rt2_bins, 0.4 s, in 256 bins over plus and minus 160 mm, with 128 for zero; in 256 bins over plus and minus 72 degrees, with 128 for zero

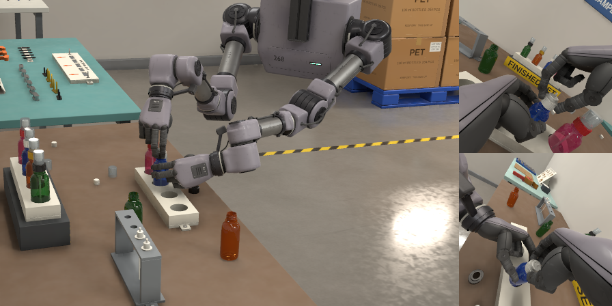R 677 -167 123, 0 1 -100, 95 30 0, 19, tips 14 30 123, 22 64 125, 5 64 125, -11 40 62, -27 38 56. L 679 -162 79, -26 -90 -34, -96 28 1, 32, tips 15 -24 124, 23 -71 125, 5 -71 125, -12 -43 56, -28 -40 51. Base. Camera 2256 665 787, -87 -35 -35, -39 92 5

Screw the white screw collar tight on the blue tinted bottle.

0 128 127 127 128 128 44 244 128 128 128 128 127 128 128 127 128 128 128 126 128 129 126 128 128 128 128 128 128 210 128 128 128 128 128 128 128 128 128 128 128 128 128 128 128 128 128 128
